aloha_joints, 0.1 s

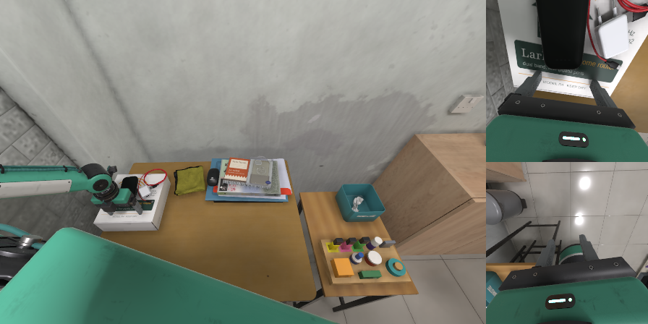R joints 1 93 -40 88 96 -51 57, 374 -696 117, 1 1 -100, -89 -46 -1, 50. L joints 22 91 -66 109 75 -49 42, 336 553 88, -1 0 -100, 32 -95 0, 99. Torso joints 729. Base. Head 17 49. Camera 124 19 778, 63 20 -75, 29 -96 0
[0.385, 1.593, -1.153, 1.903, 1.301, -0.851, 0.738, 0.90, 0.021, 1.619, -0.696, 1.535, 1.669, -0.891, 1.002, 0.45, 0.729, 0.000, 0.000, 0.000, 0.299, 0.850]

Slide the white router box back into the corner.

[0.430, 1.495, -1.103, 1.765, 1.326, -0.935, 0.661, 0.91, 0.023, 1.619, -0.693, 1.538, 1.665, -0.897, 1.008, 0.45, 0.729, 0.000, 0.000, 0.000, 0.297, 0.850]
